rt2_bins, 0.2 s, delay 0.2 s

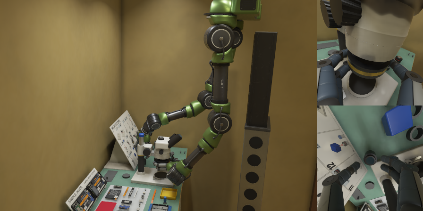R 523 -22 864, 0 -1 -100, -99 17 0, 47, tips 0 -32 145, 12 32 146, -12 32 146. L 363 77 884, 77 -62 -16, -61 -79 10, 71, tips 0 46 146, 12 -52 147, -12 -32 146. Base. Camera -105 1579 1591, 31 -92 -23, -95 -32 3

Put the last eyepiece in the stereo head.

0 128 128 114 128 128 128 160 128 128 128 128 128 128 128 128 128 128 128 128 128 128 128 140 128 128 128 128 128 128 128 128 128 128 128 128
